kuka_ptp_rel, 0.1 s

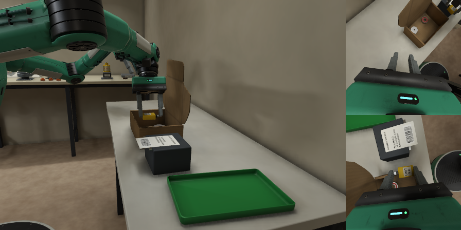R joints 105 31 -109 90 -89 102 154, 626 -236 948, -5 -43 -90, -99 13 0, 56. L joints 68 36 -41 99 -100 92 -7, 659 151 1051, 29 -49 -82, -86 -52 0, 30. Torso joints 560. Base. Camera 413 -955 1156, 36 89 -27, 93 -37 3

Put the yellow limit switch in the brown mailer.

R: PTP_REL {A1 -0.70, A2 -2.91, A3 0.73, A4 -2.39, A5 0.29, A6 -0.03, A7 0.21}
R: GRIP(45.9)
